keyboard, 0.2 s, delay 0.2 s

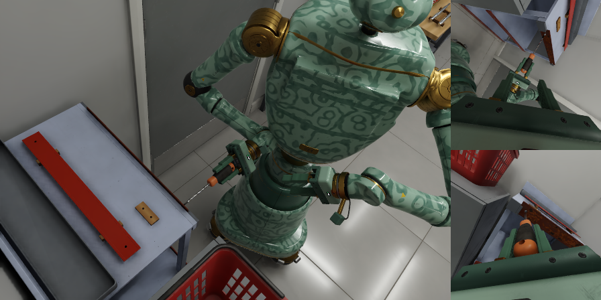R 117 927 556, -70 2 -71, -48 -75 46, 33. L 295 802 466, -75 60 29, -59 -80 12, 50. Base. Camera 1838, 12 81 57, 99 -14 0

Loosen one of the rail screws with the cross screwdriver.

R> w1 k18 l19 x33
